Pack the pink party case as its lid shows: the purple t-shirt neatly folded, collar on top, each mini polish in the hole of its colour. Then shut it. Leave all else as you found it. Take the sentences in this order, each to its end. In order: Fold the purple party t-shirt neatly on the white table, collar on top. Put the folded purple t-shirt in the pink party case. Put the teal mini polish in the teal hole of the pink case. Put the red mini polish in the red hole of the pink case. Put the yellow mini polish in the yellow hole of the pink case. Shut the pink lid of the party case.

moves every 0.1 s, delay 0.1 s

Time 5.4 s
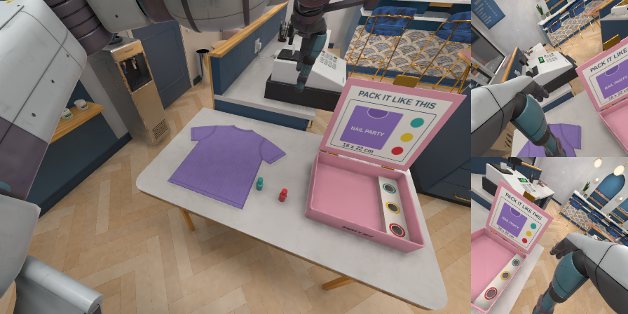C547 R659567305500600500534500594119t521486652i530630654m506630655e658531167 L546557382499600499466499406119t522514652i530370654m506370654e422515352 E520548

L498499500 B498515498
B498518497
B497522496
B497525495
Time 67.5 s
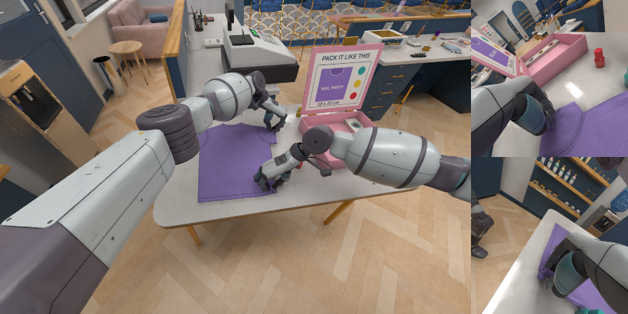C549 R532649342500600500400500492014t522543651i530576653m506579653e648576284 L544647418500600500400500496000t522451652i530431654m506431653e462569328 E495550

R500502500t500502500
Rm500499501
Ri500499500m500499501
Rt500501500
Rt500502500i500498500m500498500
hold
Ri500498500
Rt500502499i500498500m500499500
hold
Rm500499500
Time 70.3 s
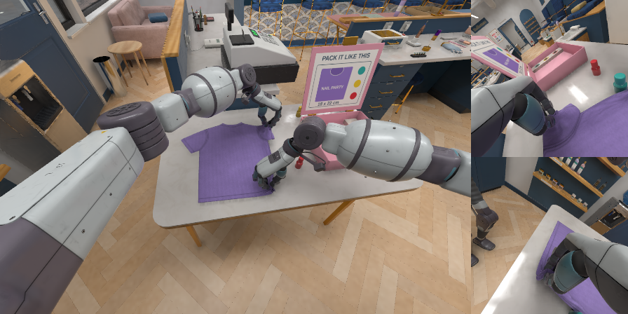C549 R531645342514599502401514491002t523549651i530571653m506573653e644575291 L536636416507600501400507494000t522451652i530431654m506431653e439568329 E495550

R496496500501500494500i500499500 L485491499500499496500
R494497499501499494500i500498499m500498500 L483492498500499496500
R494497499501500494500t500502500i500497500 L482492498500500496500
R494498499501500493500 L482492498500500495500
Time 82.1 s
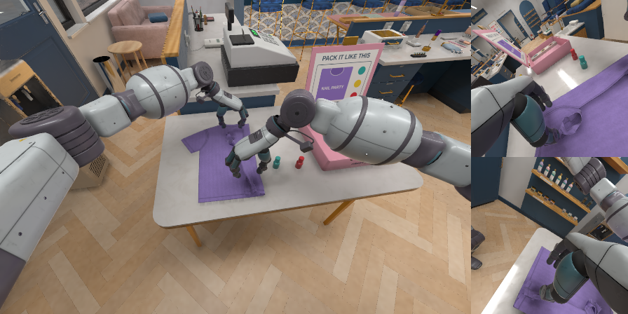C549 R509621339500600500401500490053t521521653i530594655m506595654e636577300 L494636411501600500401501490054t521479653i530405654m506404655e405568321 E495550

R488503499m500499500 L496516496e497504498
R488503498 L497517496
R488503498 L498517496
R488503498t500501500i500499500m500499500 L498517495
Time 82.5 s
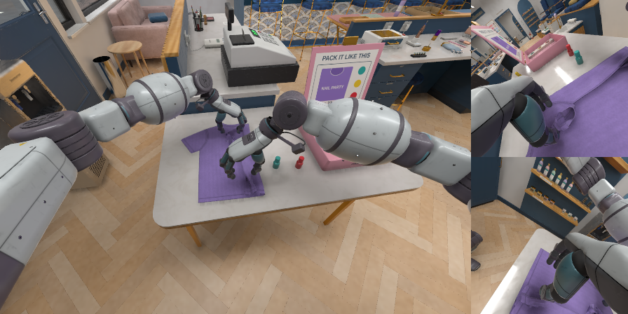C549 R504622339500600500401500490052t521521653i530594655m506594654e632579302 L492642409500600500400500490054t521479653i530405654m506404655e404570320 E495550

R487503498t500504500i500497500 L498514496
R488503499t500501500i500499500 L496510498
R487503498e492502506 L495506498
R488503498e492501506 L493504498
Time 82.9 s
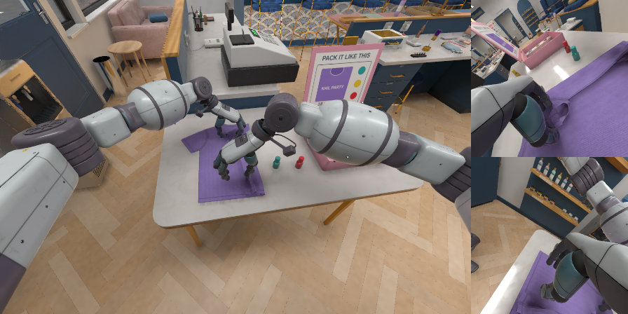C549 R499623338500600500401500490049t521523653i530593655m506593654e628581305 L491647408500600500400500490054t521479653i530405654m506404655e403573319 E495550

R488503498e492502506 L491502498
R488504498 L488502498
R487503498 L486500498
R488502499 L484500498
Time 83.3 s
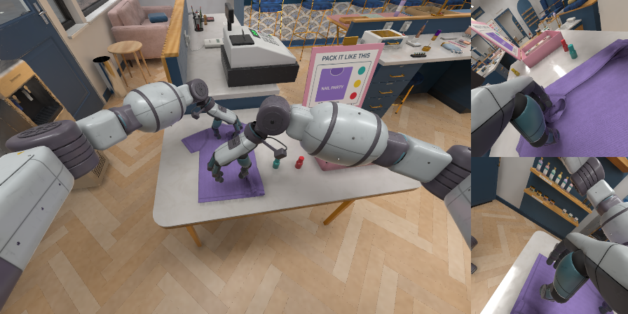C549 R494625337500600500401500490050t521523653i530593655m506593654e625582308 L487647407500600500400500490054t521479653i530405654m506404655e400573317 E495550

R488503498t500504500i500497500m500499500 L483501498
R489503498t500501500i500499500 L483500498
R489503498 L484499498e489496497
R489503499m500499500 L484500498499499500500
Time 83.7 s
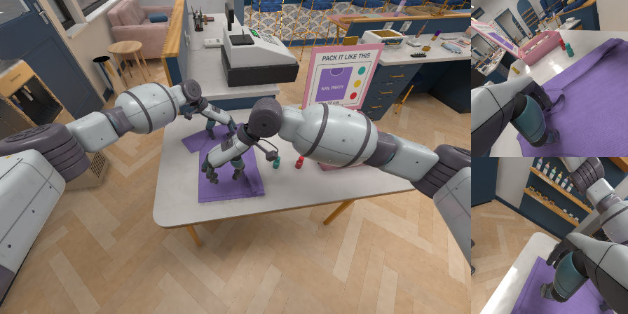C549 R489626337500600500401500490047t521524653i530591655m506592654e621584310 L480647406500600500400500490054t521479653i530405654m506404655e395573315 E495550

R489503499 L485500499
R489503499 L486500498500499500500
R490503498 L485500498500499500500
R490504498 L485500498500498500500
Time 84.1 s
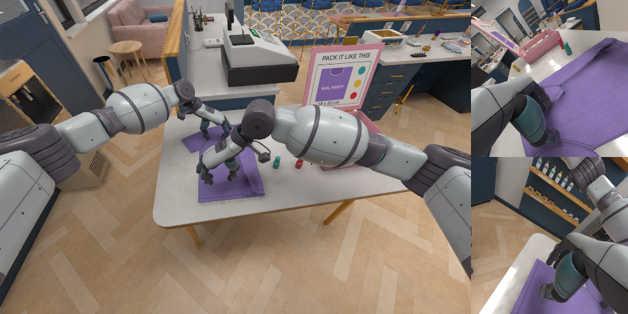C549 R485627336500600500401500490047t521524653i530592655m506592654e617586311 L474647406500600500401500489054t521479653i530405654m506404655e391573313 E495550

R491503498t500501500i500499500 L485499499
R491504499 L485499499500498500500
R491503499 L485497499500497500500
R491503499 L485496499500496500500t501500500m500501500
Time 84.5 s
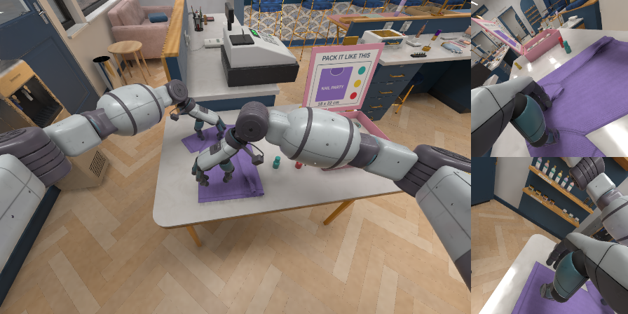C549 R481628336500600500401500490046t521524653i530591655m506592654e614587313 L468647405500600500401500486054t521479653i530405654m506404655e387573311 E495550

R491502499 L484491499500496500500
R491503499m500499500 L484488499500495500500e486490494
R491503499 L485485500500495500500i500501500e486488495
R492502498 L484484500500495500500t500499500
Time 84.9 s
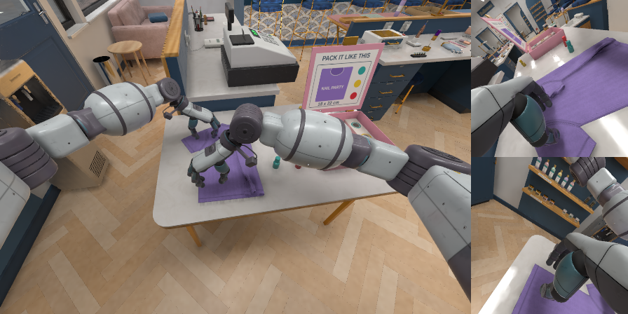C549 R477630335500600500401500490046t521525653i530591655m506591654e611589314 L461642405500600500402500479054t522479653i530405654m506405655e381570308 E495550

R493503498 L486486500500496500500
R493502499 L485486500500495500500i500501500m500501500
R493503499 L487489500500495500500t500497500i500502500m500502500
R494503499 L486492499500495500500t500499500i500501500m500501500
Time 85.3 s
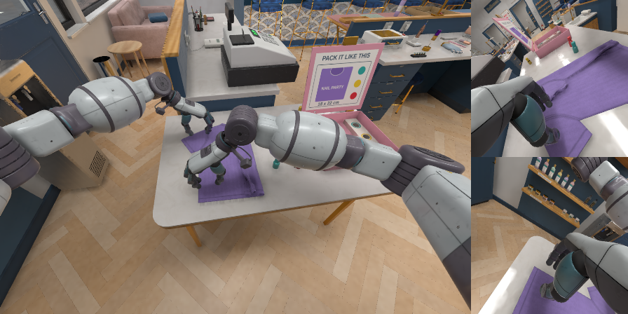C549 R474631335500600500401500490046t521525653i530591655m506591654e608590315 L455637405500600500404500472052t522478653i530406654m506406655e376567305 E495550

R494502499 L487494500500495500500
R494502499e497499502 L487495500499495500500
R495503499e497499502 L488496499499495500500
R495503500 L488497499500495500500
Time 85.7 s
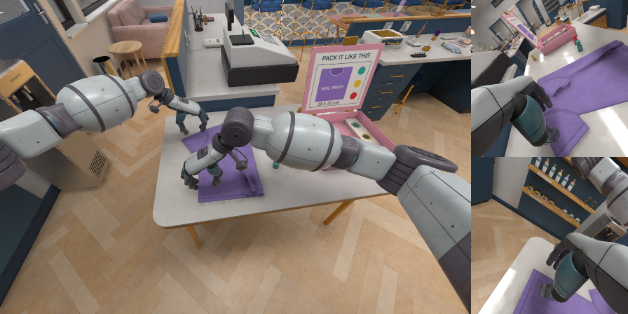C549 R472632334500600500401500490046t521525653i530591655m506591654e607590316 L450635405500600500406500466050t522478653i530407654m506406655e372565303 E495550

R495503500 L489498499500495500500
R496502500 L489497500500495500500
R497502499 L490498499500496500500
R497502499 L491499499500496500500
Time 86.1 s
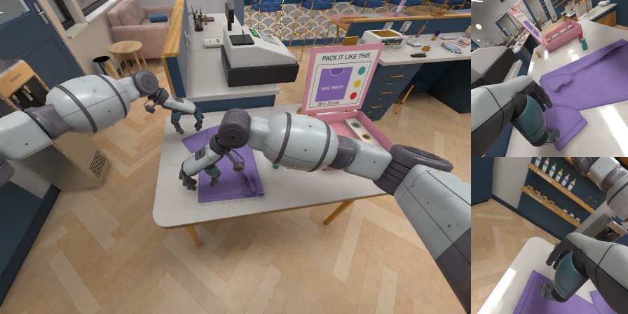C549 R470633334500600500401500490046t521525653i530591655m506591654e605591316 L446634404500600500409500460051t522478653i530407654m506406655e369564300 E495550

R496502499 L491500499500496500500
R497502500 L491499500500497500500e494495496
R498501500 L495500499500498500500
hold
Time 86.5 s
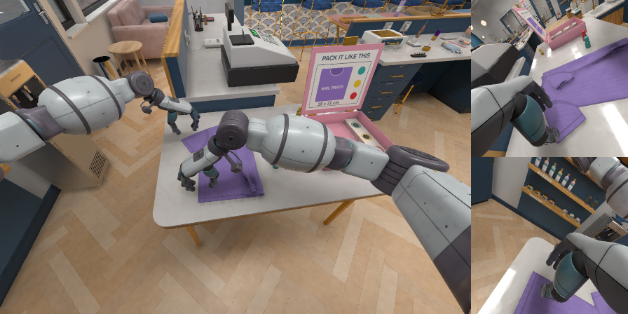C549 R469633334500600500401500490046t521525653i530591655m506591654e604591317 L443633404500600500411500455051t522478653i530407654m506406655e366563298 E495550

hold
hold
hold
R500503500 L498504501
R500507499 L497508503500499500500
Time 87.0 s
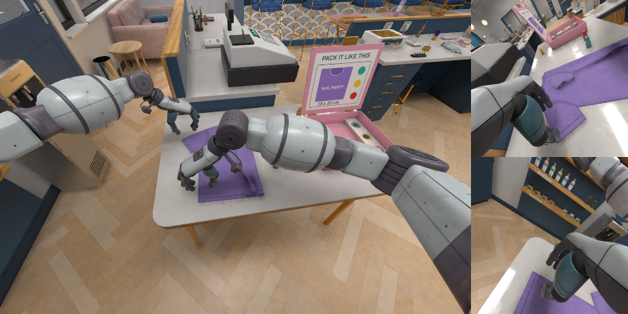C549 R469633334500600500401500490046t521525653i530591655m506591654e604591317 L443633404500600500411500455051t522478653i530407654m506406655e366563298 E495550

R500510499 L497512503
R500511499 L497512504500498500500
R500512499 L497513504
R500512499500499500500 L497513504501498500500
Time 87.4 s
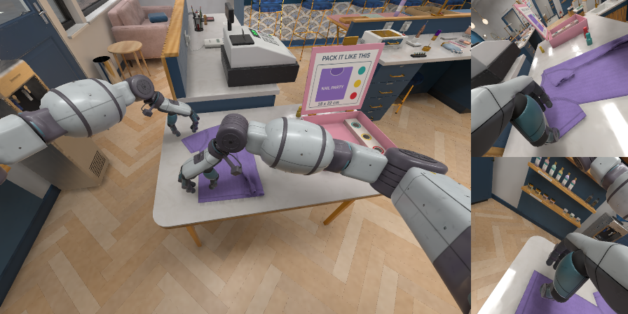C549 R469637334500600500401500490046t521525653i530591655m506591654e604594315 L441638405500600499411500453051t522478653i530407654m506406655e367566298 E495550

R500513500 L497514502501498500500
R500513500 L497514502500498500500
R499513499 L499514501500498500500
R500512499 L500513501
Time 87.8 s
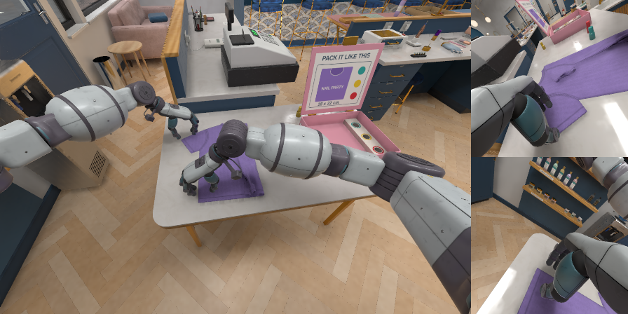C549 R469643333500600500401500489046t521525653i530591655m506591654e604596314 L440644406500600500413500451051t522478653i530407654m506406655e368569298 E495550

R500512500 L500512500e501502501
R500511500 L500510500
R500509500500499500500 L500509500
R500507500 L500507500
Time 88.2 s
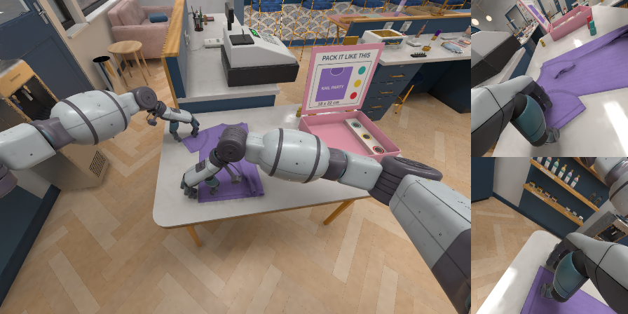C549 R469647333500600500401500489046t521525653i530591655m506591654e603598313 L440649406500600500413500451051t522478653i530407654m506406655e369570298 E495550

R500505500 L500505500
R500504500 L500504500
hold
hold
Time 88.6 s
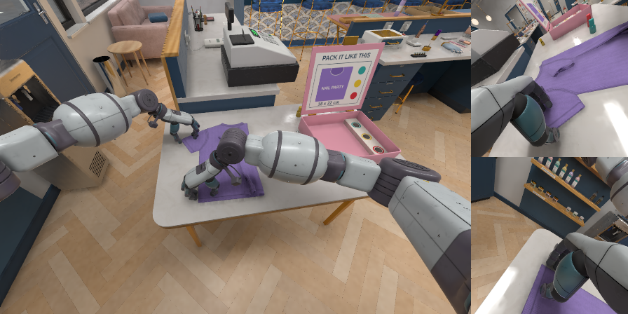C549 R469649333500600500401500488046t521525653i530591655m506591654e603598313 L440650407500600500413500451050t522478653i530407654m506406654e369571298 E495550

R500502500500500498500 L499503500500500497500
R499503501501500496500t500502500i500498500m500499500 L499504500500500495500t500499500i500501500m500502500
Rt501503500 L498504500500500495500m500501500
R500504500500500497500t501506499i500496499m500498500 L499504500500500496500t500495500i500504500m500502500
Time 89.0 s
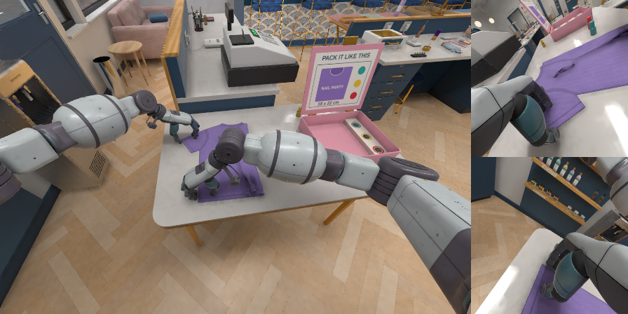C549 R469649334503600501401503488044t521525653i530590655m506590654e602598314 L440650407504600501413504451050t522477653i530407654m506407654e369573297 E495550

R502504501t501510498i500493499m500497499 L501505501500500497500t500490499i500506499m500503499
R503504501t500507499i500494499 L502505501500500497500t501488499i500507499m500504499
R504504501t500507499i500493499m500497499 L503505502t501488498i500506499m500504499
R504504501t500502500i500496500m500498500 L504505503501500498500t501489499i500504500m500504500
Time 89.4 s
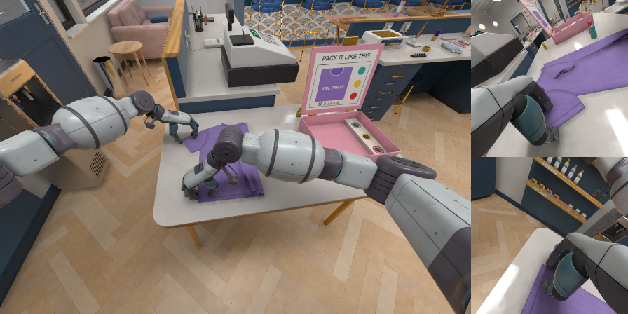C549 R469649334504600500401504488032t522534652i530587654m506588653e602598315 L440650407508600500413507450039t522472653i530413654m506411654e369574297 E495550

R504503501t500505499i500494499m500497500e503496500 L505505503501500498500t500492499i500504500
R505503502t500505499i500493499m500497500e503496500 L505504503501500498500t500493499i500503500m500503500
R505504502e504497500 L505504503501500498500t500493499i500504500m500503500
R504503501t500504500i500496500m500498500 L505504502501500498500t500494499i500504499m500504499
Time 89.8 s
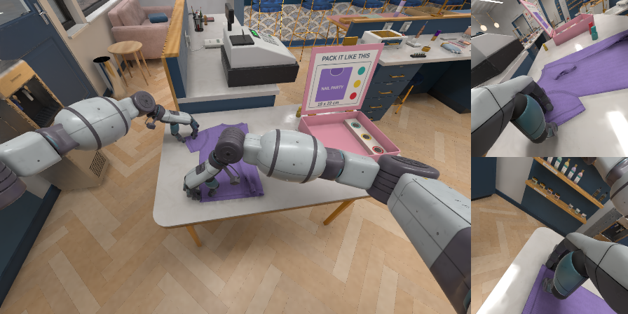C549 R470649334505600500401505488023t522539651i530582653m506584653e603597314 L442650408509600501414508450027t522464651i530418653m506414654e370575298 E495550

R505503501i500496500m500498500 L505504502500500498500
R505503502i500496500m500498500 L505504502500500498500t500495500i500503500m500503500
R505503502t500503499i500495499m500497500 L505504502500500498500t500496500i500502500m500502500
R504503501m500497500 L503504502501500498500i500502500m500502500
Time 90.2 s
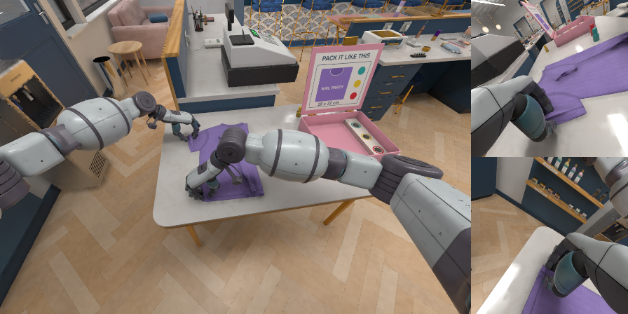C549 R472649334505600500401505488018t522542651i530579653m506582653e604596314 L443650408511599501414510450019t522460651i530422653m506418653e371576298 E495550

R503503501t500503500i500496500m500497500 L503504502t500496499i500503499m500503500
R502502501t500502500 Lt500496499m500503500
Rt500502500i500497500m500498500 L502504501500500498500t500496499i500502500
Rt500503500i500496500m500498500 Lt500497500m500502500
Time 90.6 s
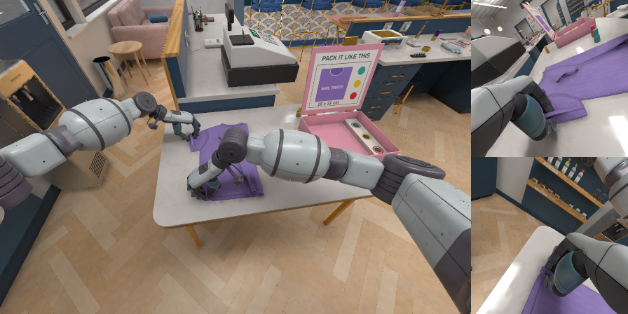C549 R473649334505600500401505488011t522545651i530575653m506579653e605596314 L444650409513599501414512450012t523456650i530425652m506422653e371576298 E495550

Ri500496499m500498500 Li500501500
Rt500503500m500498500 Lt500497500i500502500m500502500
Rt500503499i500497499m500497500
R501502501i500497500 Lt500497500i500502500m500502500
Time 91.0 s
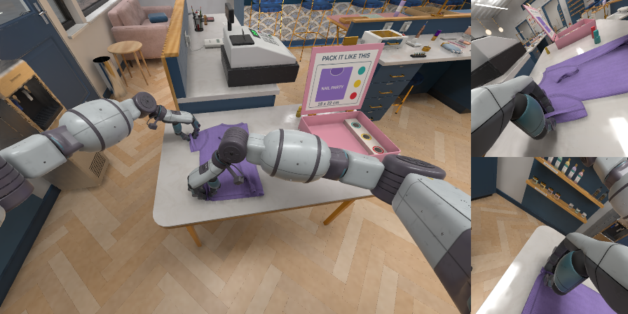C549 R473649334505600500401505488007t522547651i530572652m506577653e605596314 L444650409514599501414513450009t523455651i530426653m506423653e371577298 E495550

Rm500498500 Lt500497500i500502500m500502500
Rt500502500 Li500502500
Rt500502500i500498500m500499500 Lt500497500i500502500m500502500
Rm500498500 Li500503500m500502500
Rt500503500i500497500 Lt499497499m500502500
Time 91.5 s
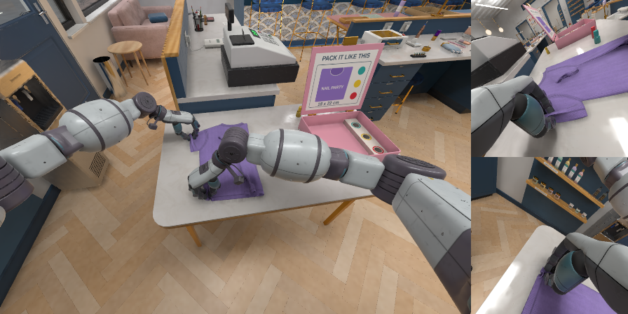C549 R473649334505600500401505488001t522550651i530570653m506573653e605596314 L444650409514599501414513450003t523452651i530429653m506427653e371577298 E495550

Ri500497499m500498500 Lt499496499i500503499m500502500
Rt500503499i500496499m500498500 Li500503499m500502500
Rt500504499m500498500
Li500503499m500502500
L500502501t500496499i500504499
R500501501500500501500i499496499m500498499 L501499501500501501500
R500500501t501504499 L502495500
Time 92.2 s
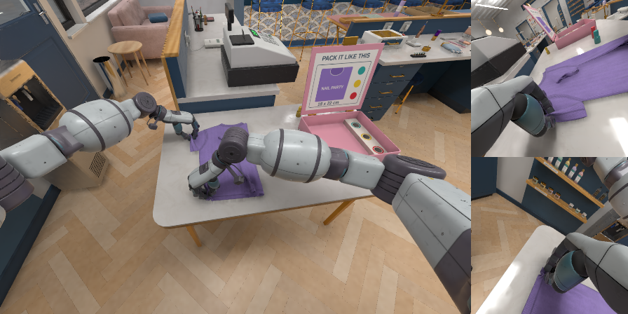C549 R473649334504600500401504488000t522550651i530569653m506571653e605596313 L445650409513599501414512451001t523451651i530430653m506429653e372577298 E495550

R501499500500500501500 L503492500500501502500t500496499m500501500
R501498500500500501500i500496499 L503490500500501502500
R501497500500500502500t501505499 L503490500500502502500
R501497500500500502500 L504490500i500505499e500491504
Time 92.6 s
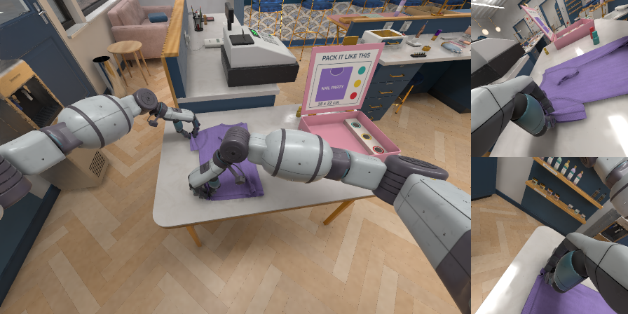C549 R473648334503600500401503488000t522550651i529569653m506570653e606596313 L445647409511599501413510452000t523450651i530430653m506430653e371574299 E495550

R502497500500500502500i500495498m500499500 L505489500500502502500t500495499m500501500
R502497500500500502500m500498500 L505488500
R502496500500500502500t501505498 L506489500500502502500m500502500
R501496500500500502500i500495499 L507489500500502502500t500494498i500506498m500502499
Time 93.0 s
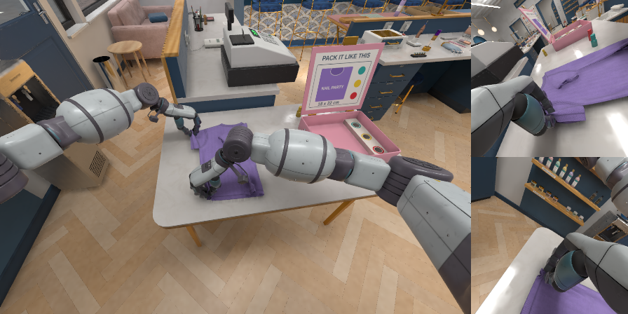C549 R474647334500600500401500488000t522551651i530569653m506569653e608596312 L447642409509600501411508454000t523450651i530430654m506430654e371571300 E495550

R501496501499500503500 L508488500500502502500
R502497501499500503500 L508490500499502503500
R503497500499500503500m500499500 L509490501499502503500
R503497500500500503500 L511489501499503503500
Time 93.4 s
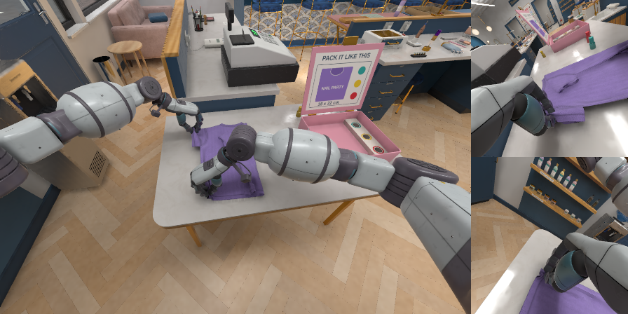C549 R474645334496600499401496488000t522551651i530568654m506569653e610596310 L451637409505600500410504457000t523450651i530430654m506431653e373568302 E495550

R504498500500500503500 L512490500500504503500
R504497501500500503500t501506499i500495498 L513490500500504504500
R505497501499500503500 L514489501499504504500
R506496501499500504500 L516488501499504504500e512487513
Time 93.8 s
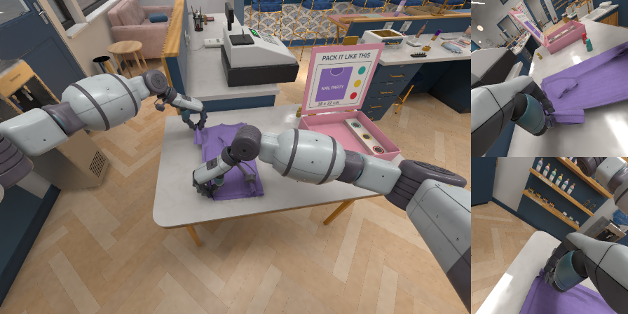C549 R476644334492600499401492488000t522551652i530568654m506569653e613596308 L455633409500600500408500462000t523450651i530430654m506431653e376565306 E495550

R507497501500500504500t501506498i499494498m500498500 L518490501499505504500
R507497501500500504500 L519489502499505504500
R507498500499500504500t501506498 L520491501499505504500
R507497501499500504500 L520491502500504505500
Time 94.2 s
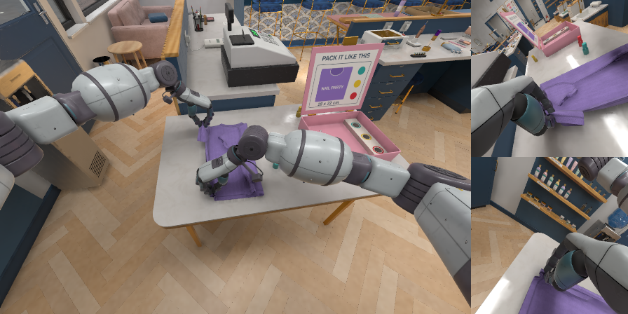C549 R478643335486599498402486488000t521551652i529568654m506568653e617596305 L463629410495600499405494468000t523450651i530430654m506431653e382561311 E495550

R508498501500500504500t501507498 L520493502500504505500
R507498501500500504500 L520494501499504504500
R507499501499500504500i500494498 L519496501499505504500e518492512
R507500501499500504500m500498499 L518497502499505504500e518491512
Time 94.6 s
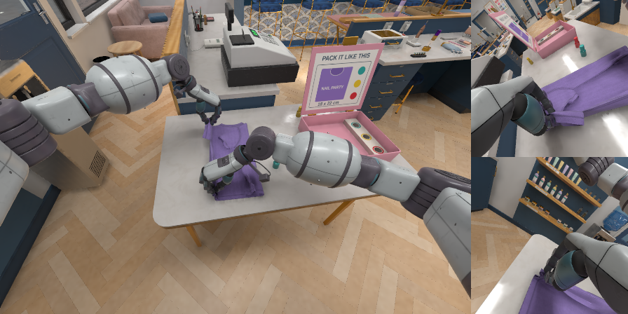C549 R481642335481598498403481488000t521552652i529568654m506568653e621596302 L470627410488599498404488474000t523450651i530430654m506431653e389558316 E495550

R507500501500500504500i500493498 L518499502499505505500
R506501500500500504500 L518501501499504505500
R506500501500500503500 L518500502499504505500
R506501500499500503500t502506498 L517502501498504505500
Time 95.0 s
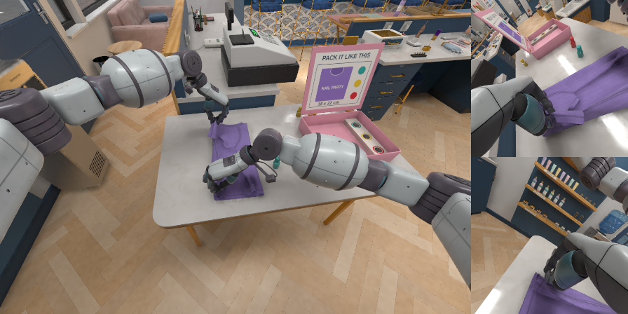C549 R483642335476597498404476489000t521553651i530566654m506566653e624597299 L477627411482598498404482481000t523450651i530430654m506431653e397556321 E495550

R506500501499500504500 L517503502498504504500
R506501501499500504500 L518504501499504504500
R506501501500500504500 L517504502499504505500
R506501500500500504500t501502500i500497499m500501501 L516504501499504505500
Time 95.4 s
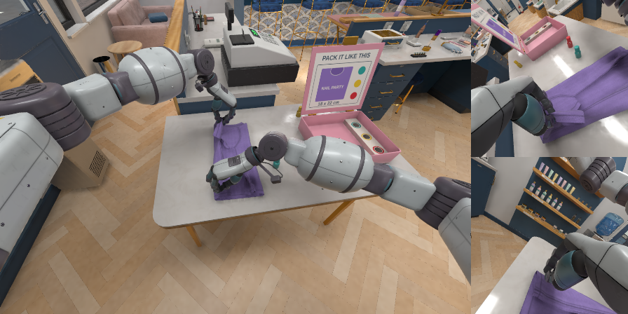C549 R485642335471596497405470489000t521553651i530566654m506566653e627597295 L484628411476597497404475487000t523450651i530430654m506431653e406555325 E495550

R506501500500500504500t501498501i500499500m500502501 L515503502499504505500
R506501501499500504500t501497500i501500500 L515504501499504504500e522495508
R505501501499500503500t501499500i500499500m500501501 L514504501498504504500
R505501501500500503500t501501500 L514505502499503504500
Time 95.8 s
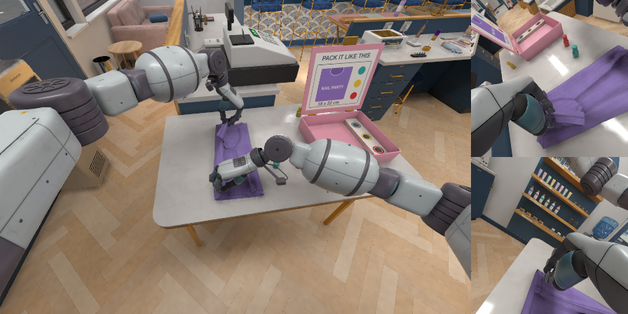C549 R487642336465594496407465489000t521550652i530567654m506568654e629598292 L490630412470595496405469493000t523450651i530430654m506431653e415554328 E495550

R505502500500500503500t501506499i499496499m500498500 L513506501499503504500
R506502500499500503500t502509497i499493497m500497498 L512506501499503504500
R506501501499500503500i500494498 L511505501498503504500
R505501501500500503500t501500500i500499500m500501500 L511506501498503504500
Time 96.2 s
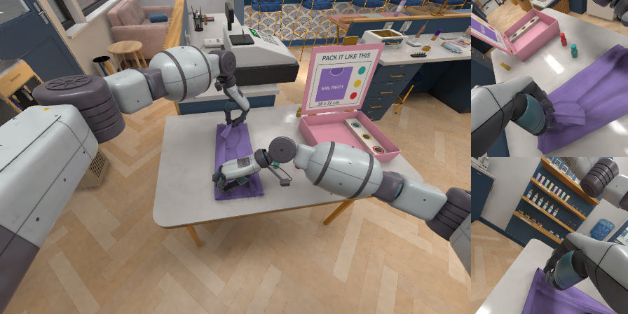C549 R490642336462592496408461489000t521553652i530566654m506565653e631599289 L494632412464593496407464497000t523450651i530430654m506431653e424554330 E495550

R504502500500500503500 L511508501499503504500
R504502500500500503500t500499500m500501501 L510508501499502504500
R504502500500500503500 L508508501499502504500
R504502500t501501500 L508508501499502503500
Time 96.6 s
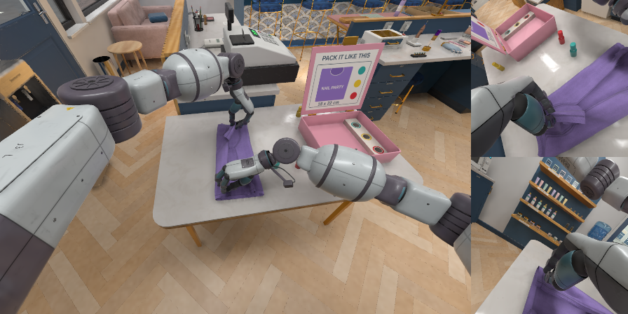C549 R491643336457590496410457489000t521551652i530566654m506567654e632600286 L499635413459591495409459502000t523450651i530430654m506431653e433555331 E495550

R504503500499500502500e503499496 L508509501499502503500
R504502501499500502500t501504500i500497499m500499500e503499497 L508509501499502503500
R504503501500500502500t501501500i500499499m500500501 L506508501499502503500
R504503500500500502500m500500501 L506509500499502503500
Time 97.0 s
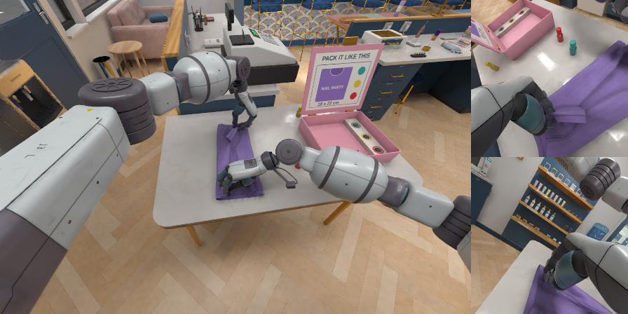C549 R492644336455589495411455489000t521551653i530566654m506566654e633601285 L501639413456589495410456505000t523450651i530430654m506431653e440557332 E495550

R503502501500500502500t501502499i500498499m500499500 L505507501499502502500
R502501500t501506498i500495499m500498499 L504505501
Rt502510497i500492498m500497498 L502503500500501501500
hold
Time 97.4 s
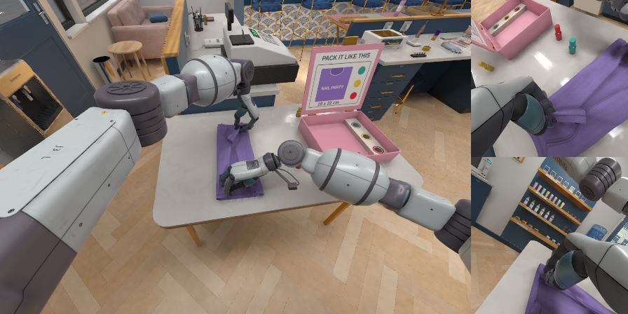C549 R493645336454588495412453489000t521552652i530566654m506565654e634601283 L502641413454588495411454507000t523450651i530430654m506431653e445558332 E495550

Ri499493497
hold
L500500500
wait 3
R500498500 L496497500500499499500
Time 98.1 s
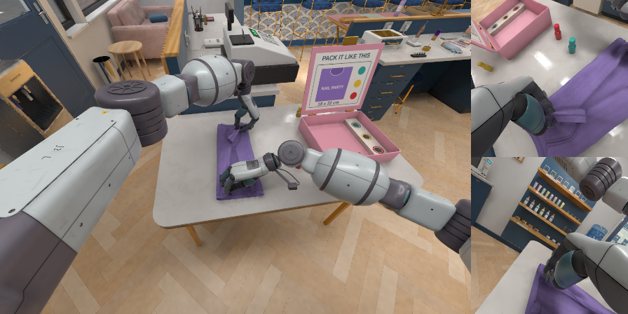C549 R493645336454588495412453489000t520553652i530566654m506565653e634601284 L503641413453588495412454507000t523450651i530430654m506431653e445558332 E495550

R500497500500500499500 L492494500501498497500
R500496501500500498500 L488491500501498496500
R500496501500500497500 L487491499501498496500
R501495501 L486490499501498496500
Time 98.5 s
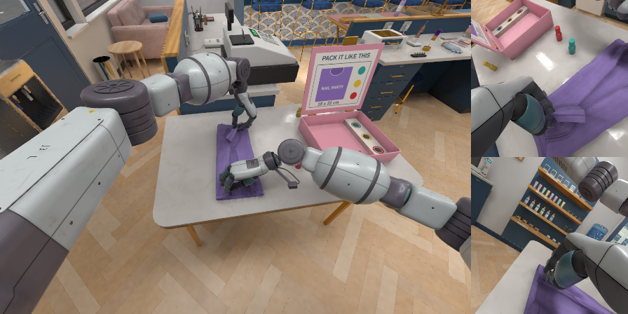C549 R494643337456590495411456490000t520553652i530566654m506565653e634600285 L499637413458591495409458504000t523450651i530430654m506431653e437557331 E495550

R503494501501500498500t502505498i500495498m500499500 L486491499502497496500
R504494501501500497500t501499500i500499500m500501501 L484491499502497496500
R504494501500500497500 L484491499501497495500
R504494500500500497500i500499500 L483492499501497495500
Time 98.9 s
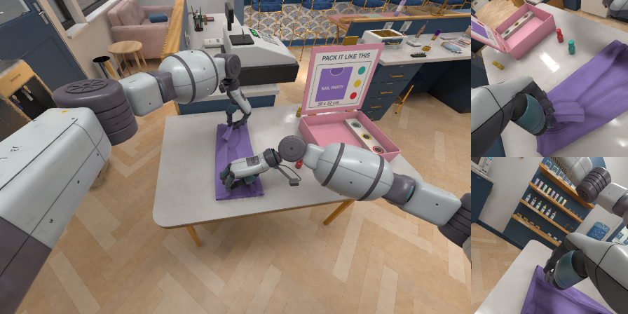C549 R495641337459591496409459489000t520551652i530566655m506565654e635597286 L492633413464593496407464499000t523450651i530430654m506431653e425556330 E495550

R504494501500500497500 L482494499502496495500e471498494
R505493501501500496500 L481496499502496495500e470499493
R507493501500500495500 L479497499502497494500e471501493
R509492501500500494500i500498499 L477501498501497494500
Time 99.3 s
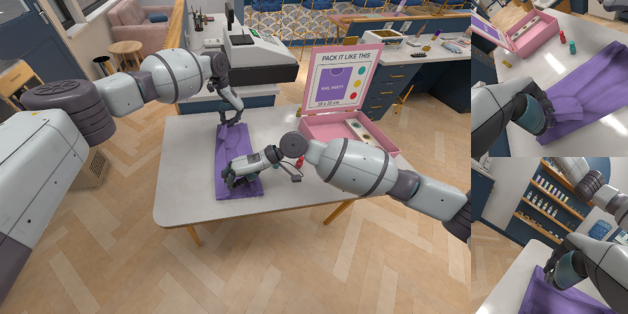C549 R497638337464593496407464489000t520551652i530566655m506565654e636594287 L486632412470595497405469494000t523450651i530430654m506431653e413556327 E495550

R510490502501500494500 L475499498501497494500
R512491502501500493500t501502500 L475500498501497494500
R514491501501500493500 L476501498501498494500
R515492502500500492500 L480500499501498494500
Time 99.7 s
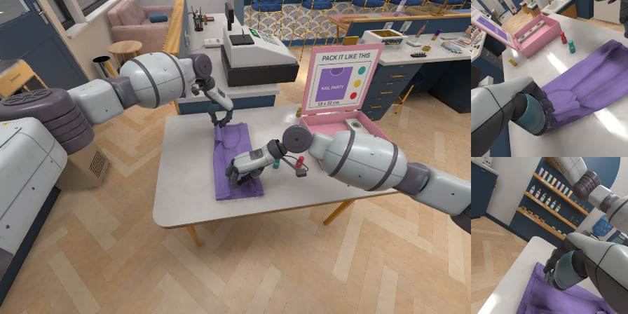C549 R503635338473596498404473489000t520551653i530566654m506565654e639589289 L476632412478597498403478490000t523450651i530430654m506431653e402559322 E495550

R516495501500500492500 L486501499501498495500
R516498502501500493500 L497501500500499499500
R516499502501500494500 L505502501499501504500
R518500503500500495500e507488500 L514503502498502507500e521492509
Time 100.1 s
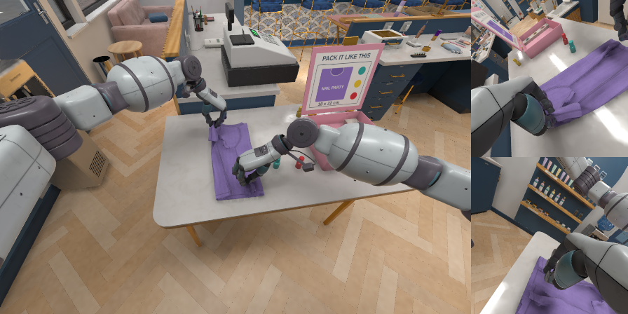C549 R510633339482598499402482489000t520551653i530566654m506565654e641584289 L474633412480598498403480489000t523450651i530430654m506431653e400560321 E495550

R519500503500500495500 L518504502499503507500e524492512
R517499503500500495500 L520505502499503507500e526494511
R515500502500500494500 L519507502499502507500e527497510
R512500502501500495500 L518506502499502506500e526497509
